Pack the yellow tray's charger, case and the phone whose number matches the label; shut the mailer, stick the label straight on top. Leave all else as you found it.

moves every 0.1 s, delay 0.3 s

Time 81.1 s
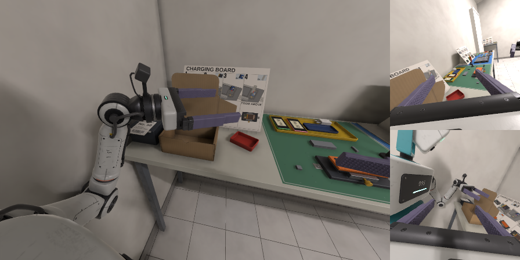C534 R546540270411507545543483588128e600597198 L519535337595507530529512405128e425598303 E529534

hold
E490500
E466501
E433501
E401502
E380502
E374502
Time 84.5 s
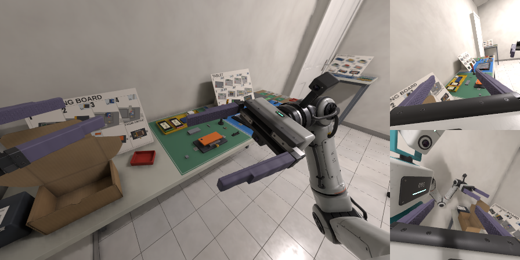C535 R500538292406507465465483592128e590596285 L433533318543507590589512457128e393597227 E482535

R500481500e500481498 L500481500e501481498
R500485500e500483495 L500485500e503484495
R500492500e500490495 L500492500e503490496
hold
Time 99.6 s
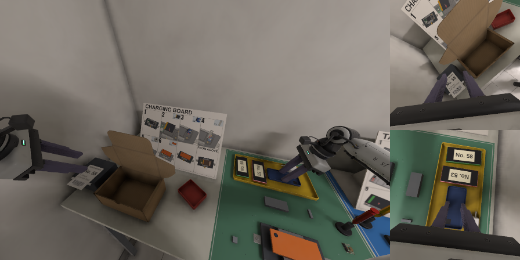C535 R599629342467594510529500596036e626568261 L402585326518584551561531427052e372566229 E482535

R468472488
R457476483499500501500
R452481480
R449485480499500501500
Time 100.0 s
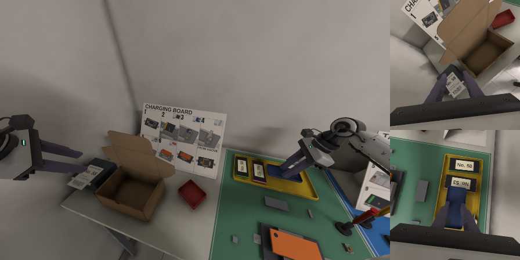C535 R591617340468594510530500596036e627566260 L402585326518584550561531427052e372566229 E482535

R447489481498500501500
R448490483498500502500
R454492486
R459494488499500502500
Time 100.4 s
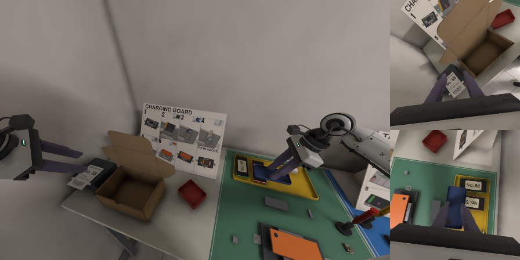C535 R569610331467594509530501595036e628564262 L402585326518585550561531427052e372566229 E482535

R463496490499500502500e499474518
R468497493499500502500e495493517
R472497495499500502500e489521516
R472498495499500502500
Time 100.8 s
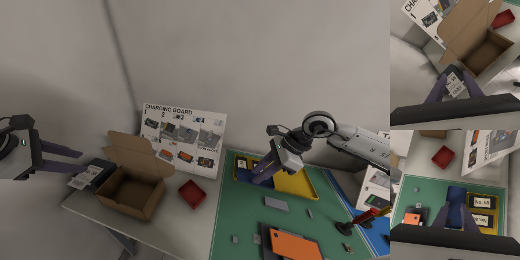C535 R551608325466594507530503595036e628553269 L402585326518585551561531427052e372566229 E482535

R471498494e483525518
R462497490499500501500e477526523 Le502503502
R453497484e468531529
R449498479e462531531
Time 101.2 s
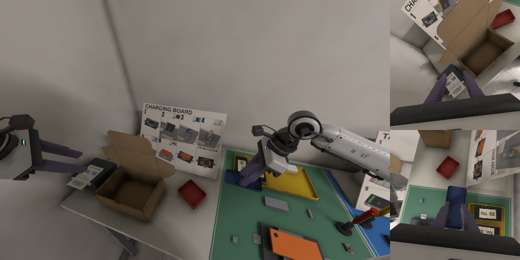C535 R539607323465593506530505595036e622563277 L402585326518585550561531427052e372566229 E482535

R450497476501500500500e458527530
R450496476e453522530
R449496477501500500500e451513531
R447496482e451499534
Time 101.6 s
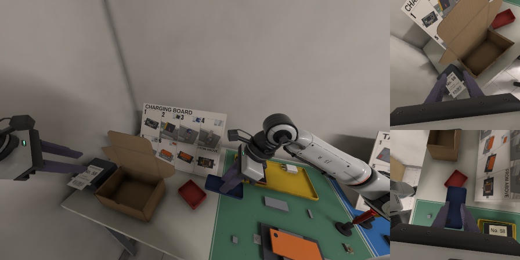C535 R518606314465593506530505595036e606576290 L402586326518585550561531427052e373567229 E482535

R446496487501499500500e451488534
R446496493501499499500e446488529
R445495497e445489523
R445496502500500500500e448485518
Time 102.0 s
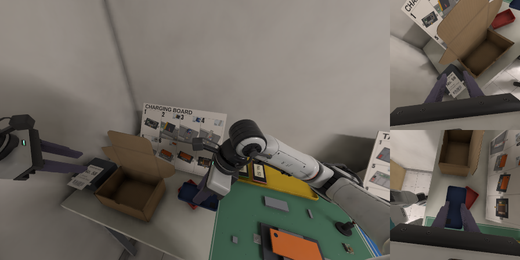C535 R495604306466594508530503595036e584577305 L402585326518585550561531427052e373567229 E482535

R445496507501500500500
R445497510
R445498512501500501500
R446500515
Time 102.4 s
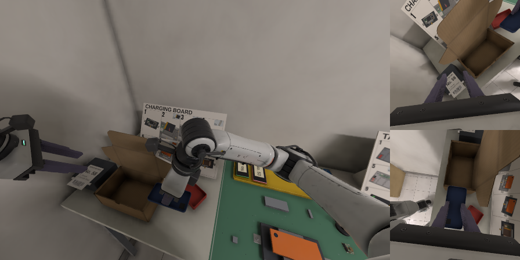C535 R471603307468594509530501596036e559571313 L402585326518585550561531427052e373567229 E482535

R449503516
R458507514500500501500
R469509512501500501500
R482508509
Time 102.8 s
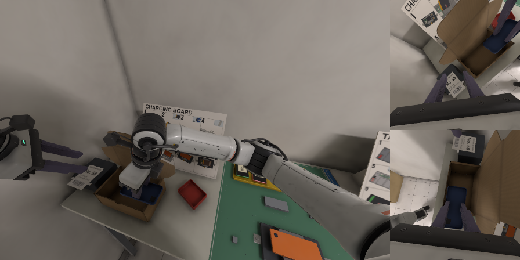C535 R448603313468594509530501596036e539567313 L402586326518585550561531427052e373567229 E482535

R492506505
R498504502
hold
hold
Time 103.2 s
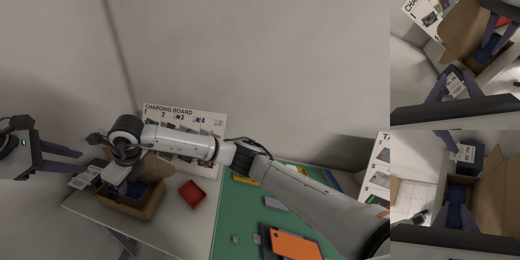C535 R438606316468594510529500596036e532566311 L402585326518584551561531427052e373567229 E482535

hold
R497516502
R495532504499501500500
R494539505
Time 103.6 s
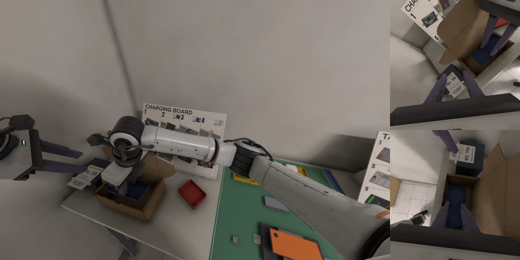C535 R439606316467594510529500596036e532566311 L402586326518584551561531427052e373567229 E482535

R494536505
R496530503
R497522502
R498514501
